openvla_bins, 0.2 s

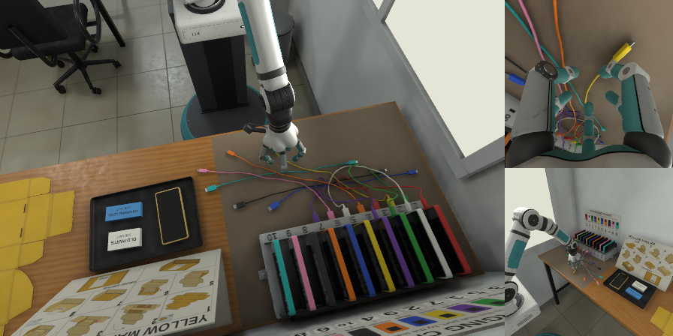R 96 -38 824, 15 53 84, 93 -37 7, 61, tips 0 -39 147, 37 -12 147, 23 31 146, -23 31 147, -37 -12 146. Base. Camera 1599, -2 -39 -92

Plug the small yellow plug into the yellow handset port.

128 130 132 128 128 128 98 128 128 128 128 128 128 128 128 128 128 128 128 128 128 128 128 128 128
